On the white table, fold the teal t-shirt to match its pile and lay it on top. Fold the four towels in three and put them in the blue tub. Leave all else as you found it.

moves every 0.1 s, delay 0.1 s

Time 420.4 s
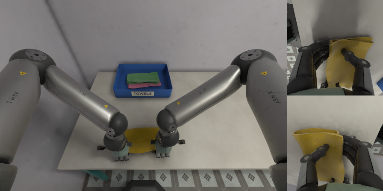C548 R525661309499598518506518402028t500476645i523522646m500522647r477522647e580549324 L477661306499598519494481598026t500521643i523478646m500477645r477479646e427548324 E500548

R500500501502500500500t500511497i500495499m500495499r500495499 L500499501502500500500t500493499i500504500m500505500r500505500
R500500501t500513496i500493498m500493498r500493498 L500500501t500495499i500504500m500505500r500504500
R499500501502500500500 L500500501502500501500t500495500i500504500m500504500r500504500
R499500501502500501500t500508498i500495499m500494499r500495499 L500500501t500495499i500504499m500505499r500504499
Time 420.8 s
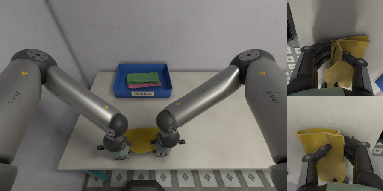C548 R525661310499598521507521402016t500484643i523517645m500518646r477517645e579549324 L477661307499598521494479598014t500514641i523484645m500482645r477484645e428548325 E500548

R500500501502500501500t500506498 L500500501502500500500t500495499i500504499r500504499
R501500501502500500500t500505499i500497500m500495499r500496500 L499500501502500500500t500495499m500504500r500504500
R500500501502500500500t500505499i500497500m500495499 L499500501502500500500i500503500m500504500r500504500
R500500501502500500500i500497500m500496499r500497500 L500500501502500500500t500495499i500503500
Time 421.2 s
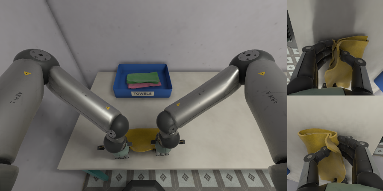C548 R525661311498597524507524403008t500489641i523514645m500515645r477514645e579549324 L477661308499597524494476597008t500511642i523487644m500485645r477487645e429549325 E500548

R500500502502500500500t500505499i500496499m500495499r500496499 L500500501502500500500i500503500m500504499r500504499
Rm500495499 L499500501t500494498m500504499
Rt500505498 Li500503499m500505499r500503499
Rt500506498i500497500m500495499r500497500
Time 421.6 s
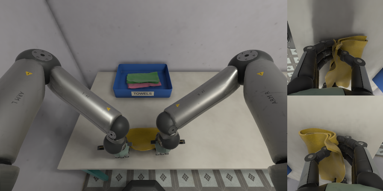C548 R525661312498597525506526404006t500489642i523512645m500514645r477512645e578549325 L477661308499597526494474596006t500510642i523489645m500486645r477490645e429549325 E500548

Lr500502500
Rm500495499 Lt500494498i500503500r500502500
Rt500506498i500497499m500494498r500496499
hold
Rt500507498i500497499 Li500503499m500506499r500503499
Ri500497499 Lt500493497
R500500500
R500494502t500507497m500493498r500497499 L500495501501499501500i500503499
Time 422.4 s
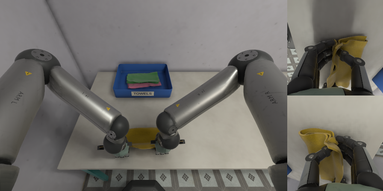C548 R525661312498597526507526404005t500490643i523510645m500513646r477511645e578549325 L477661309499597526494474596006t500510642i523490645m500487646r477491645e429549325 E500548

R500486504i500497499 L500486504
R500480506500499500500r500497499 L500480506499499500500
R500477507 L500477508
R500475508499500499500t500507497i500498500 L500475509
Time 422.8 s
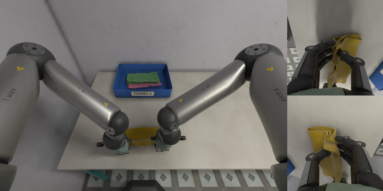C548 R525653315498597526507526404005t500490643i523508644m500513646r477509645e581543323 L477654311498597525493475596005t500510642i523491645m500487646r477492645e427542324 E500548

R500473511m500493498 L500473511499500500500e487475493
R500473513499500500500 L500473512e484475492
R500472514498500500500r500497499 L501472514498501500500e484476490
R500471515498501500500 L501472517498501500500
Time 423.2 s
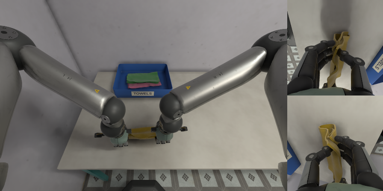C548 R525641320498597523507523403005t500490643i523507644m500513646r477509645e586533320 L477641317498597523493476597005t500510642i523491645m500487646r477492645e422531320 E500548

R500471517498502500500e510478491 L500471520498501500500
R499472518498502500500i500499500m500492498 L499471520498502500500
R499471519498502500500 L500472522498502499500
R500472520498502500500t500508497 L500473523498501499500
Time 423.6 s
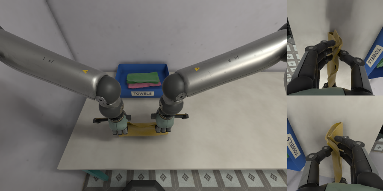C548 R525629328499598520504520402004t500490643i523507645m500513646r477508645e590524316 L477629326499598520496480598005t500509642i523491645m500487646r477492645e414523316 E500548

R500473521 L500473524499501500500
R500475522499501500500 L500474523
R500475522i500499500r500497500 L500475523499501500500
R500476521500501500500 L500476524499502500500
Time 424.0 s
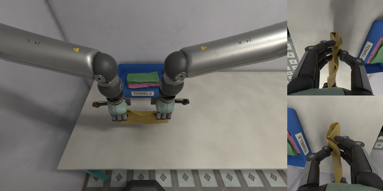C548 R525618338499598518503518402004t500491643i523507645m500513647r477508645e592519313 L477618337500598519497481598005t500509642i523491645m500487646r477492645e411518312 E500548

R500477521500502500500i500498499m500491497 L500477524m500506498e502489495
R500479522t500508496e495489497 L500479523e504489496
R500480521t500509496 L500480523500501500500
R500482520500501500500 L500482521
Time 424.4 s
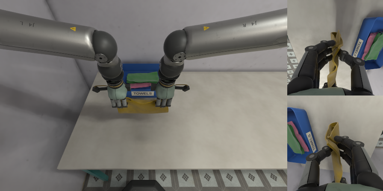C548 R525609348499598518501518402004t500491643i523506644m500513647r477508645e591514312 L477609347500598518499482598005t500509642i523491645m500487646r477492645e412513310 E500548

R500483520r500497499 L500483521500501500500
R500485518 L500485519
R500487516 L500487517
R500491510 L500491511
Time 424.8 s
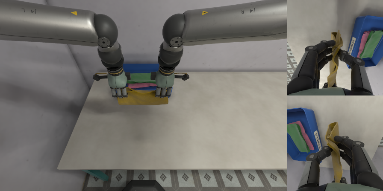C548 R525603356500598517500517402004t500491643i523506644m500513647r477508645e589512311 L477603356500598517500483598005t500509642i523491645m500487646r477492645e414511310 E500548

R500496503501501500500 L500496504501501500500
R500499499
hold
R500499499500500500500
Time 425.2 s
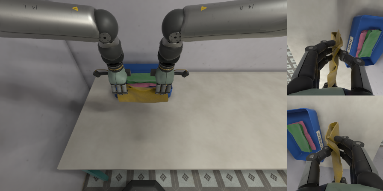C548 R525602357500598518499518402004t500491643i523506644m500513647r477508645e588512311 L477602358500598518501482598005t500509642i523491645m500487646r477492645e415511310 E500548

hold
L500499499
hold
hold
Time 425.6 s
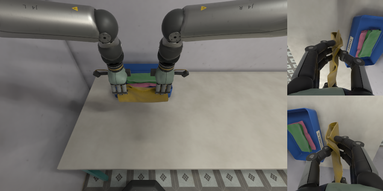C548 R525602357500598518500518402004t500491643i523506644m500513647r477508645e588512311 L477602358500598518501482598005t500509642i523491645m500487646r477492645e414511310 E500548

hold
hold
B501500500
B506500500
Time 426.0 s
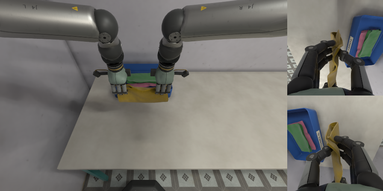C548 R525602357500598518500518402004t500491643i523506644m500513647r477508645e588512311 L477602358500598518501482598005t500509642i523491645m500487646r477492645e414511310 E500548

B516500500
B525500501
B534499501
B541499501
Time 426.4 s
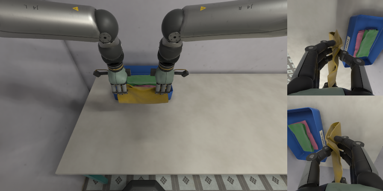C547 R525602358500598518500518402004t500491643i523506644m500513647r477508645e588513313 L477602358500598518501482598005t500509642i523491645m500487646r477492645e415512311 E500548

B546499501
B548499501
R500498497500500500500 B549499501
B548500501
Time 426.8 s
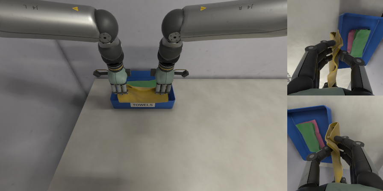C548 R525602357500598518500518402004t500491643i523506644m500513647r477508645e588512311 L477602358500598518501482598005t500509642i523491645m500487646r477492645e414511310 E500548

B544500501
B538499501
B531499501
B523500501
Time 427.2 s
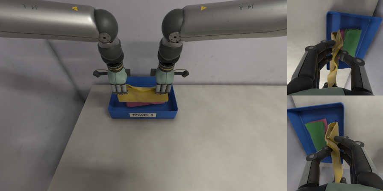C548 R525602357500599517500517401004t500491643i523506644m500513647r477508645e588512310 L477602357500598518501482598005t500509642i523491645m500487646r477492645e414511308 E500548

B514500500
hold
hold
B500500500
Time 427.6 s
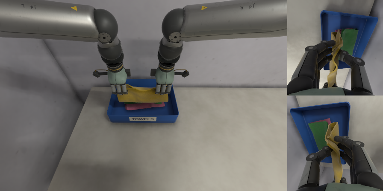C548 R525602357500598517500517402004t500491643i523506644m500513647r477508645e589512311 L477602357500598518501482598005t500509642i523491645m500487646r477492645e414511309 E500548

hold
hold
hold
hold
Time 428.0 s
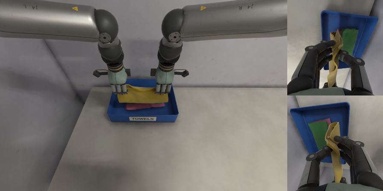C548 R525602357500598517500517402004t500491643i523506644m500513647r477508645e588512311 L477602358500598518501482598005t500509642i523491645m500487646r477492645e415511310 E500548

hold
hold
hold
hold
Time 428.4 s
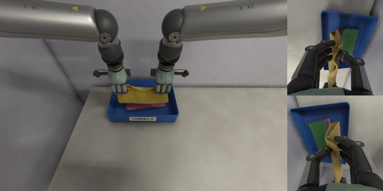C548 R525602357500598518500518402004t500491643i523506644m500513647r477508645e588512312 L477602358500598518501482598005t500509642i523491645m500487646r477492645e414511310 E500548

hold
hold
hold
hold
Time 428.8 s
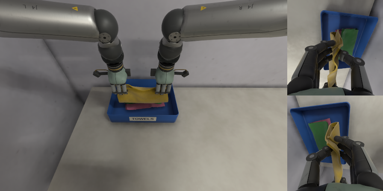C548 R525602357500598517500517402004t500491643i523506644m500513647r477508645e588512311 L477602358500598518501482598005t500509642i523491645m500487646r477492645e414511310 E500548

R500499506501500500500e494497500 L500499507
R500500515502500500500e491497501 L500499515501500500500
R500500520502500500500 L500500519502500500500
R500501521502500500500 L500501521503500500500
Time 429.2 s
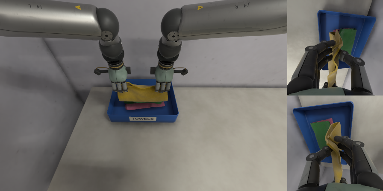C548 R525602363500598519500519402004t500491643i523506644m500513647r477508645e586511312 L477602363500598519501481598005t500509642i523491645m500487646r477492645e416512311 E500548

R500501521503500500500 L500501521503499500500
R500502522504500500500 L500502522503499500500
R500503523504500500500 L500503522503500500500
R500504524504500500500 L500504523504500500500
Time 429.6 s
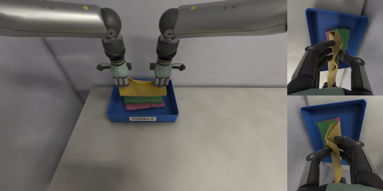C548 R525603373500597523500523403004t500491643i523506644m500513647r477507645e582513314 L477603373500597523500477597005t500509642i523491645m500487646r477492645e420514313 E500548

R500504524504500500500 L499504524504500500500
R500505524504500500500 L499505524504500500500
R500506524505499500500 L500506524505500500500
R500506525505499500500 L500507524505500500500
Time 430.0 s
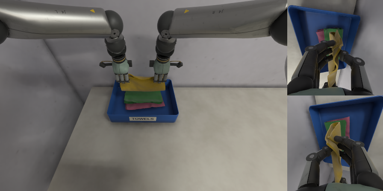C548 R525606385500596529501529404004t500491643i523506644m500513647r477507645e579517316 L477606385500596529500471596005t500509642i523491645m500487646r477492645e424517316 E500548

R500508526505500500500 L500508525505500500500e513508507
R499511528506500500500 L499511526506499500500
R499516527506500500500 L499515527506499500500
R500519526506500501500 L499519526506500500500
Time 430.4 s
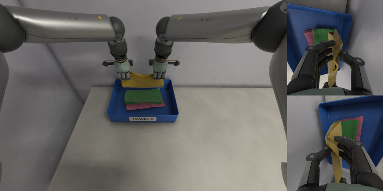C548 R525611397500593536501536407004t500491643i523506644m500513647r477507645e574522319 L477611397500593536499464593005t500509642i523491645m500487646r477492645e428522319 E500548

R500521522506499501500 L500521521506500500500
R500522515506500500500e492516506 L500522514506500500500
R500525506505500500500 L499525506505500500500
R500527500504500500500 L499527500504500500500
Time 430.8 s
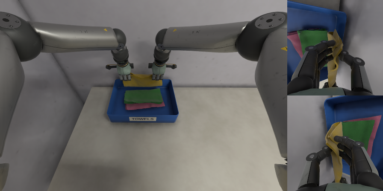C548 R525622405500591542501542409004t500491643i523506644m500513647r477507645e571529322 L477622404500591542499458591005t500509642i523492645m500487646r477492644e430529321 E500548

R500527497504500500500 L500527497504500500500
R500526494504500500500 L500526494504500500500
R500524487503500500500 L500524487503500500500
R500521480503500500500 L500521480503500500500e489516501
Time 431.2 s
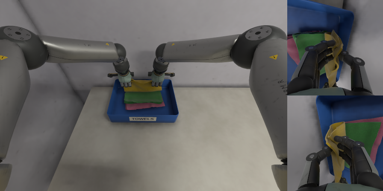C548 R525633402500588547501547412004t500491643i523506644m500513647r477507645e573535323 L477633402500588547499453588005t500509642i523492645m500487646r477492644e428535322 E500548

R500518477 L500519477e487517500
R500516477502500501500 L500516478502500500500e490514500
R501515479502500501500 L499514479503500500500e493509500
R501514480502500500500 L500513480e495507500
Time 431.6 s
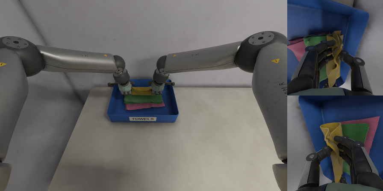C548 R525641394499587550501550413004t500491643i523506644m500513647r477507645e578538323 L477641393500587550499450587005t500510642i523492645m500487646r477492644e422540322 E500548

R500512480502500500500 L500512480502500500500e496506500
R500510481502500500500e506509500 L500511480502500500500
R500509482502500500500 L500509481502500500500
R500507483502500500500 L500507484
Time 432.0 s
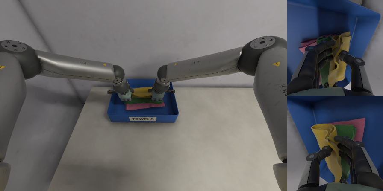C548 R525646386499585552501552415004t500491643i523506644m500513647r477507645e581540323 L477646385500585553499447585005t500510642i523492645m500487646r477492644e420542322 E500548

R500504490 L500503490501500500500
R500501496 L500501496
hold
hold
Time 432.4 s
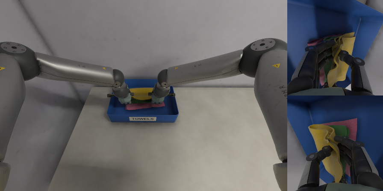C548 R524647383499585553501553415004t500491643i523506644m500513647r477507645e581541323 L477647383500585553499447585005t500510642i523492645m500487646r477492644e419543322 E500548

hold
hold
R500498496498501500500 L500498495498500500500
R500498493496501500500t500509496i500499500 L500498493496501500500
R500498494496501500500t500506498i500500501m500493498r500499500 L499499494496501500500
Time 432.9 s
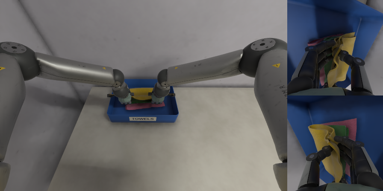C548 R524647382499586551500551414004t500491643i523506644m500513647r477507645e581541323 L477647382500586551499449586005t500510642i523492645m500487646r477492644e419542322 E500548

R501499495497500500500t500499500i500504502m500497499r500503501 L500499495497500500500
R500499496497500500500t500494501i500508502m500501500r500507501 L500498496497500500500t500496499i500500501m500504499r500500501
R500499496497500500500t500495502i500506502m500499500r500505501 L501498497496500500500t500502501i500496501m500501500r500496501
R500498497497500500500t500492502i500507501m500503500r500508501 L500498497496500500500t500510503i500491502m500495501r500490502
